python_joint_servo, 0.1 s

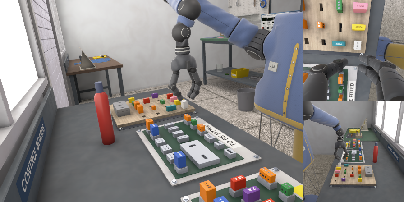R joints 132 31 -113 128 -68 28 2, 570 -87 1032, -1 0 -100, -100 -6 1, 29, tips 0 -27 177, 15 25 178, -15 25 178. Torso joints 577. Base. Camera 932 838 1330, -21 -93 -30, -96 25 -11
arm.servo_j([2.302, 0.535, -1.968, 2.234, -1.182, 0.489, 0.040])
arm.gripper.move(0.029)
arm.move_thumb(0.000, -0.027, 0.177)
arm.move_index(0.015, 0.025, 0.178)
arm.move_middle(-0.015, 0.025, 0.178)
torso.move(0.577)
base.move(0.000, 0.000, 0.000)

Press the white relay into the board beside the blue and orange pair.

arm.servo_j([2.319, 0.595, -1.994, 2.266, -1.202, 0.481, -0.001])
arm.move_index(0.015, 0.024, 0.178)
arm.move_middle(-0.015, 0.024, 0.178)
